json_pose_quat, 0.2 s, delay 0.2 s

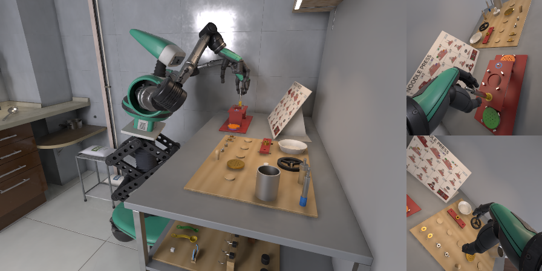R 471 -238 329, 5 0 -100, 100 0 5, 79, tips 15 0 124, 24 93 126, 7 94 125, -10 40 66, -21 39 60. L 558 234 194, -1 0 -100, -55 84 1, 25, tips 15 -27 124, 24 -67 126, 6 -67 125, -10 -40 65, -21 -39 59. Base. Camera 387 -1265 447, -5 94 -35, 100 5 0
{"right": {"position": [0.471, -0.238, 0.329], "rotation": [0.019, 0.706, 0.708, 0.019], "gripper": 0.079, "thumb": [0.015, 0.000, 0.124], "index": [0.024, 0.093, 0.126], "middle": [0.007, 0.094, 0.125], "ring": [-0.010, 0.040, 0.066], "little": [-0.021, 0.039, 0.060]}, "left": {"position": [0.558, 0.234, 0.194], "rotation": [0.004, 0.285, -0.959, -0.002], "gripper": 0.025, "thumb": [0.015, -0.027, 0.124], "index": [0.024, -0.067, 0.126], "middle": [0.006, -0.067, 0.125], "ring": [-0.010, -0.040, 0.065], "little": [-0.021, -0.039, 0.059]}, "base": [0.000, 0.000, 0.000]}

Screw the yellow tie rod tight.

{"right": {"index": [0.024, 0.094, 0.125]}, "left": {"position": [0.558, 0.234, 0.195], "rotation": [0.000, 0.654, -0.756, -0.002], "index": [0.023, -0.066, 0.126], "ring": [-0.010, -0.040, 0.066]}}
